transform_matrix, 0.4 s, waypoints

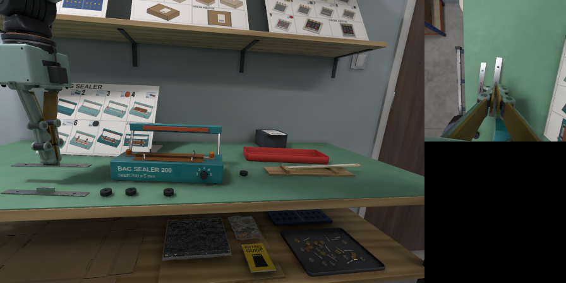R 873 -421 80, -2 0 -100, -13 -99 0, 3. Base. Camera 540 101 237, -14 -96 -23, -99 13 4
matrix: 0.992 -0.128 -0.021 0.873 -0.128 -0.992 0.002 -0.421 -0.022 0.001 -1.000 0.080; gripper: 0.003
base: 0.000 0.000 0.000

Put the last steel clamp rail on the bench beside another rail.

matrix: 0.992 -0.129 0.002 0.882 -0.129 -0.992 -0.003 -0.420 0.002 0.003 -1.000 0.036; gripper: 0.000
